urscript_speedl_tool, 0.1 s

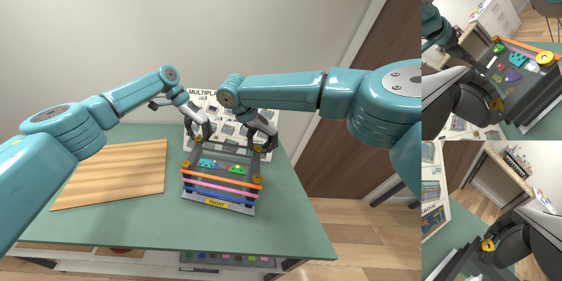R 163 336 369, 1 100 0, 99 -1 -17, 23, tips 15 27 125, 24 64 125, 6 65 125. L -46 336 424, 0 100 0, -94 0 34, 23, tips 17 -28 125, 24 -65 125, 7 -66 125. Base. Head 4 39. Camera 506, 0 64 77, 100 0 0

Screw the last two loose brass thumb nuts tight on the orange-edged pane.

speedl(in_tool([0.000, 0.000, 0.000, 0.00, 0.00, 0.00]), a=5) # right
rq_move(234) # right
set_thumb([0.000, 0.000, 0.000]) # right
set_index([0.000, 0.000, 0.000]) # right
set_middle([0.001, 0.015, 0.007]) # right
speedl(in_tool([0.007, -0.003, 0.002, 0.00, 0.00, 0.00]), a=5) # left
rq_move(235) # left
set_thumb([0.000, 0.000, 0.000]) # left
set_index([0.000, 0.000, 0.000]) # left
set_middle([0.000, 0.000, 0.000]) # left
set_base([0.000, 0.000, 0.00])
set_head([0.00, 0.00])
